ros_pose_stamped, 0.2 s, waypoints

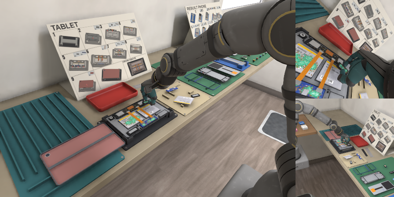R 524 -49 896, -1 1 -100, 97 -23 -1, 5, tips 14 27 90, 15 51 92, 5 38 54. Base. Camera 127 355 1303, 58 -58 -57, -69 -72 4
pose: {position: {x: 0.5243, y: -0.0485, z: 0.8960}, orientation: {x: -0.783, y: -0.621, z: 0.001, w: 0.007}}
gripper: {position: 0.0050}
thumb: {thumb_x: 0.0144, thumb_y: 0.0265, thumb_z: 0.0904}
index: {index_x: 0.0150, index_y: 0.0508, index_z: 0.0916}
middle: {middle_x: 0.0051, middle_y: 0.0375, middle_z: 0.0536}
base: {forward: 0.0000, left: 0.0000, turn_left: 0.000}

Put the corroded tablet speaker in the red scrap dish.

pose: {position: {x: 0.5898, y: -0.0267, z: 0.8974}, orientation: {x: -0.843, y: -0.538, z: -0.001, w: 0.002}}
gripper: {position: 0.0000}
thumb: {thumb_x: 0.0154, thumb_y: 0.0367, thumb_z: 0.0852}
index: {index_x: 0.0170, index_y: 0.0400, index_z: 0.0856}
middle: {middle_x: 0.0052, middle_y: 0.0376, middle_z: 0.0535}
